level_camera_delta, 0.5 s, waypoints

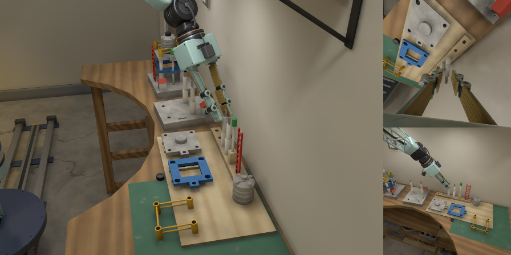R 90 626 1105, 37 82 -43, 75 1 66, 31. Camera 772, 0 53 85, 100 1 0

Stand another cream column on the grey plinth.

R508517492500500500469
